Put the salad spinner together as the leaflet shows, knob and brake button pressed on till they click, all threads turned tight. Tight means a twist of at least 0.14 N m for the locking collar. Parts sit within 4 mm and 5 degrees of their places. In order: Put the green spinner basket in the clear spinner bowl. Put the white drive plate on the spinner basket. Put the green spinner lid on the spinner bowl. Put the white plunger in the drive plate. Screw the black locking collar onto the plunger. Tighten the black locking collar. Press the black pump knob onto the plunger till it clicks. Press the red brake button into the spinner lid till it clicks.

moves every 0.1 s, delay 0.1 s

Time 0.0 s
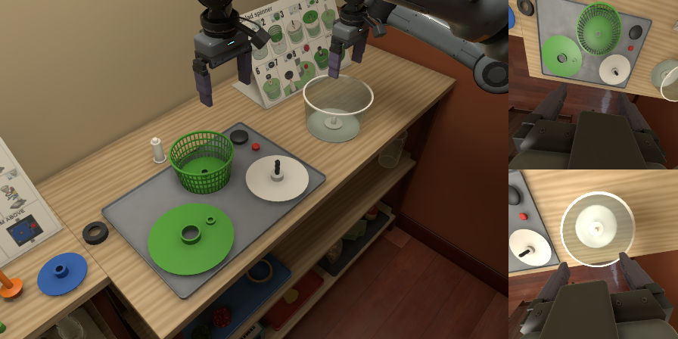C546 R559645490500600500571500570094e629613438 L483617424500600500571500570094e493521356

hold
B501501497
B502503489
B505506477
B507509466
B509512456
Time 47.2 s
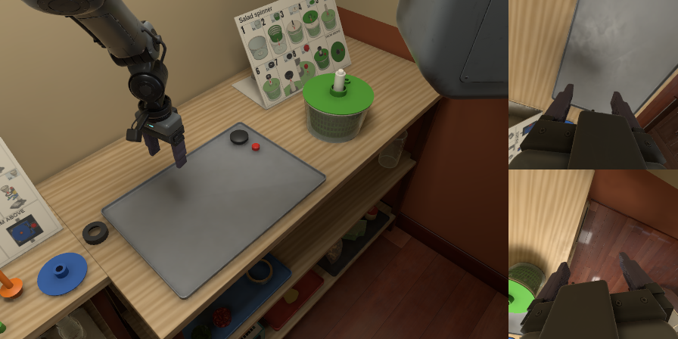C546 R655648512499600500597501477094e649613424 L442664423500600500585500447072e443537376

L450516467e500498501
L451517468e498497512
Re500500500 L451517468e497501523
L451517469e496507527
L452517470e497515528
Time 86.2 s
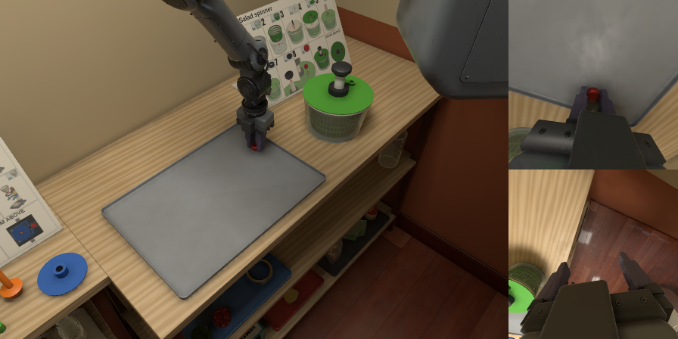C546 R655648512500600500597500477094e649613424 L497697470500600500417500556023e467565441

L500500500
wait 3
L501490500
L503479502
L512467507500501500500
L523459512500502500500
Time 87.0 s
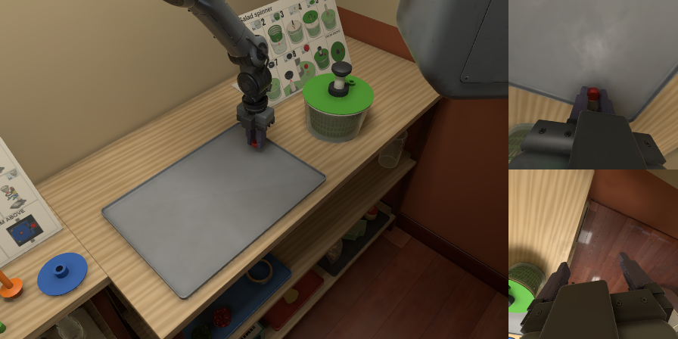C546 R655648512499600500597501477094e649613424 L498693471500600500417500556022e465562441

L530455517500503500500e504479513
L533455518499503500500e508478517
L536456518499503500500
L538457519499503500500
L538459520500503500500
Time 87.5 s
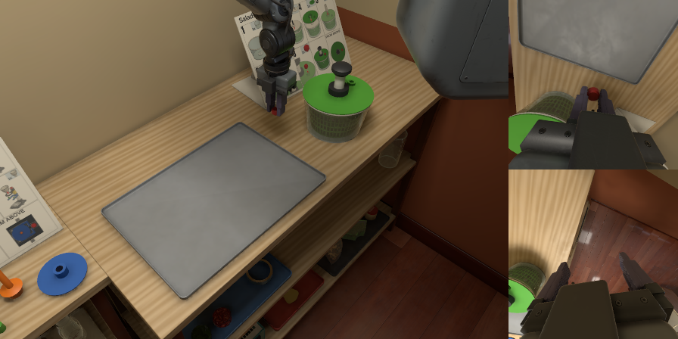C546 R655648512499600500597501477094e649613424 L514668479500600500420500560022e467551447

L539460521500502500500
L541462521500502500500
L543464523500503500500
L544468523499503500500
L546472524499503500500e541484525
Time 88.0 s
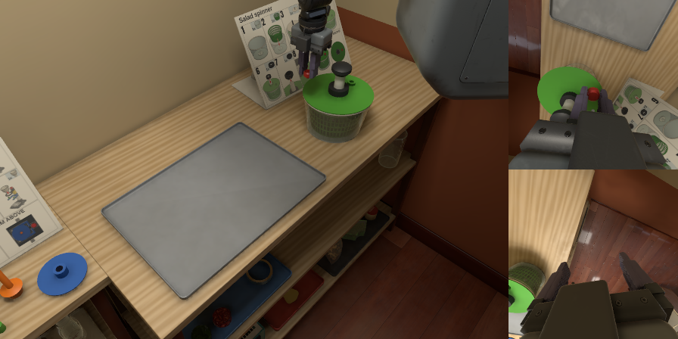C546 R655648512500600500597500477094e649613424 L537646491500600501423500564022e480543459

L548480525500503500500e546489525
L549492526501502500500
L544513522500502500500
L536531519500503500500
L524545512501503500500
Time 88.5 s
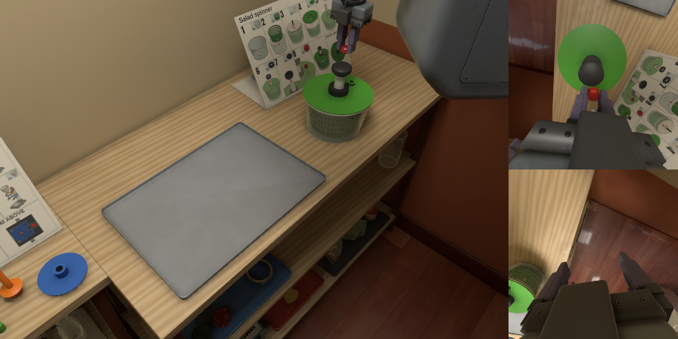C546 R655648512500600500597500477094e649613424 L563640504500600499426500568022e505541471

L513549507501502500500
L504541503501502500500
L501528501
L499514500
L499504500
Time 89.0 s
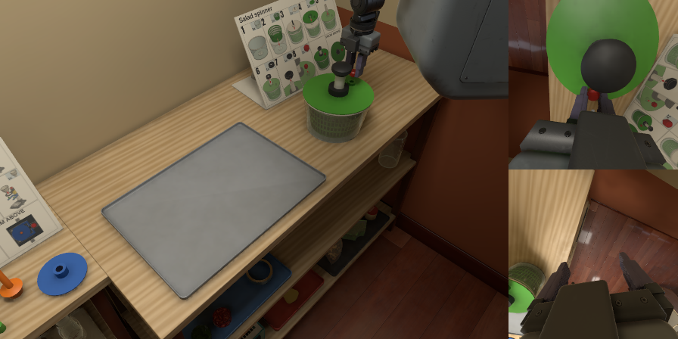C546 R655648512500600500597500477094e649613424 L570662508500600500429500571022e519554471

hold
hold
hold
L501505501
L501509501
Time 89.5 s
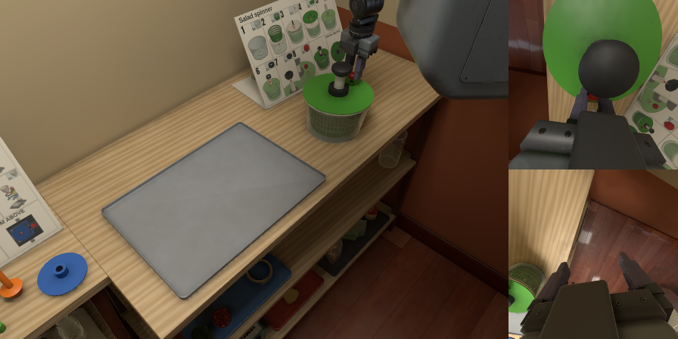C546 R655648512499600500597501477094e649613424 L570663508500600500429500571022e519555471

L501511500
L499510499
L499509498
L499510497
L498511496
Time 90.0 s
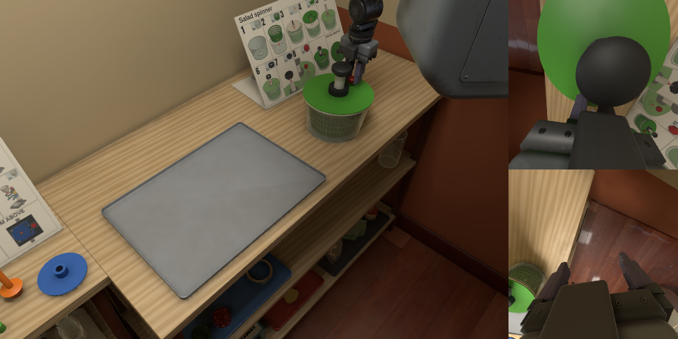C546 R655648512499600500597501477094e649613424 L570666508500600500429500571022e520557471

hold
hold
L499506498
L500502499499500500510
L500501500499500500509
L500501500500500500500
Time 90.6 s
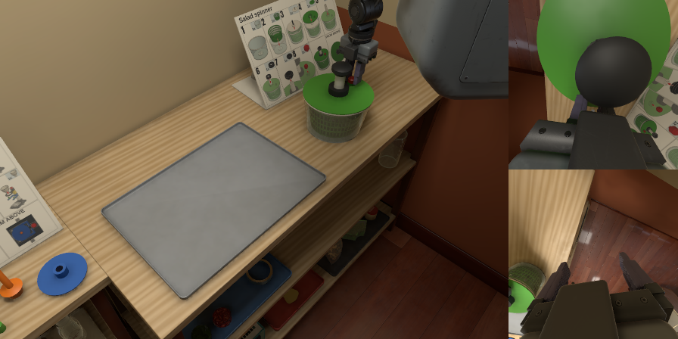C546 R655648512499600500597500477094e649613424 L570667508500600500429500571022e520557471

hold
hold
hold
hold
hold
L500491500
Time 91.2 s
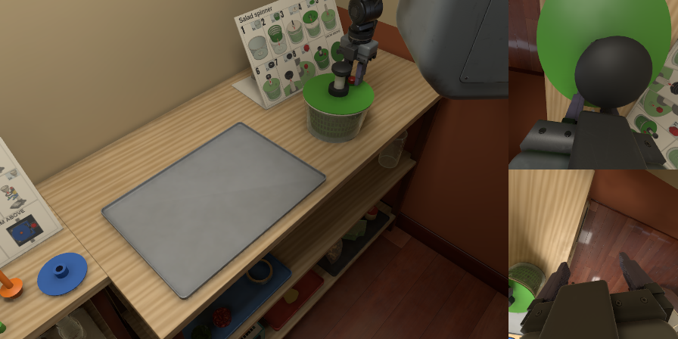C546 R655648512499600500597501477094e649613424 L570667508500600500429500571031e520557471

L500479500500500500539
L499463499
L498451494
L496446487
L494447479e475466498
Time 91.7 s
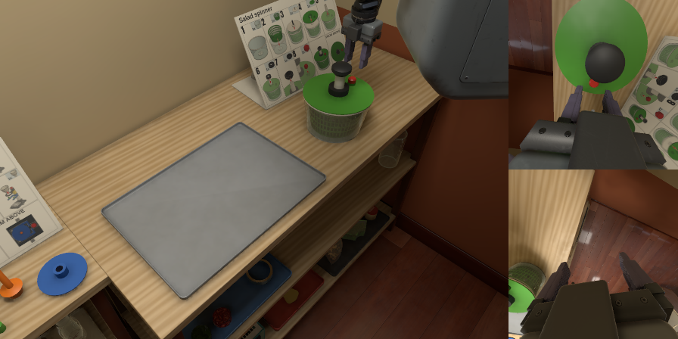C546 R655648512499600500597501477094e649613424 L570649506500600500429500571047e515548472

L491454470e475460497
L489463464e475464494
Re500501500 L491476469e483475494
L494487478e490482495
L497494489e498490498
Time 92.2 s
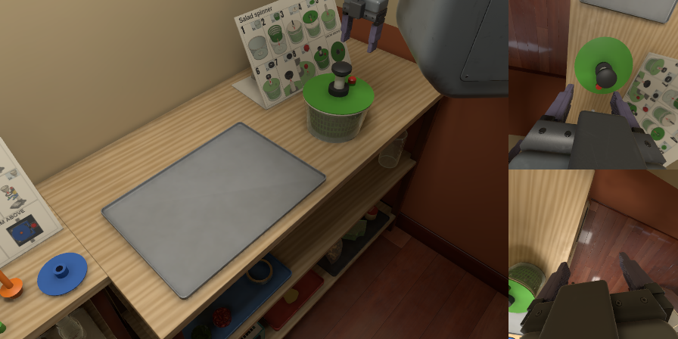C546 R655648512499600500597501477094e649613424 L565629490500600501429500571070e502530470

Le501496500
hold
L500501499
hold
hold
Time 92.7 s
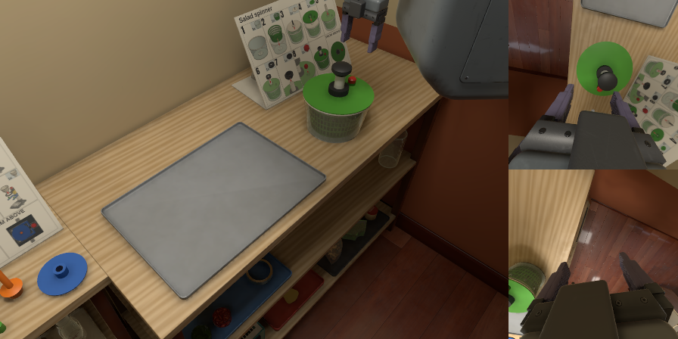C546 R655648512499600500597501477094e649613424 L565627489500600500429500571070e501528469

hold
hold
hold
hold
hold
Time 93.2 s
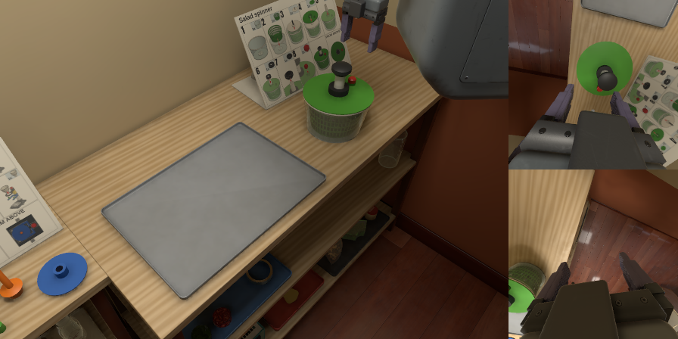C546 R655648512499600500597501477094e649613424 L565627489500600500429500571070e501528469

hold
hold
hold
hold
hold
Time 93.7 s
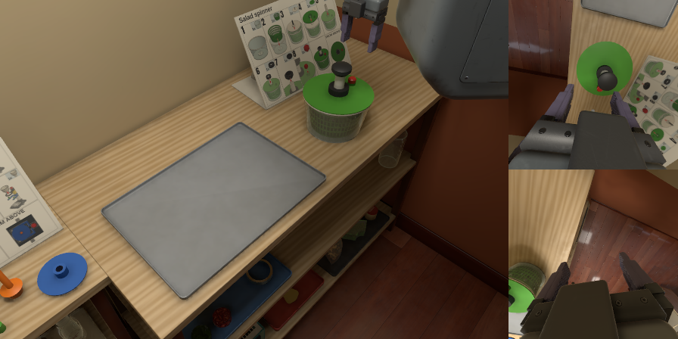C546 R655648512499600500597501477094e649613424 L565627489500600500429500571070e501528469

done
